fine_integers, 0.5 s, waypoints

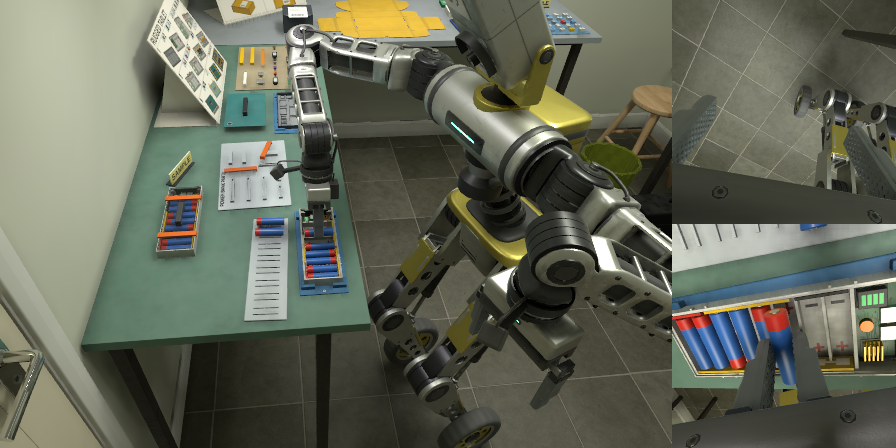R 359 -110 869, 7 25 -97, -29 -92 -26, 17. L 300 400 1059, 0 0 -100, 6 -100 0, 110. Base. Camera 658 625 1623, -31 -66 -68, -92 40 2
35939,-11030,86866,-28477,4420,-510,1676,30038,39996,105949,-31364,-985,38,11000,0,0,0

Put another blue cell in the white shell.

35953,-11011,85100,-28471,4418,-516,0,30037,39998,105948,-31365,-988,39,11000,0,-2,-3
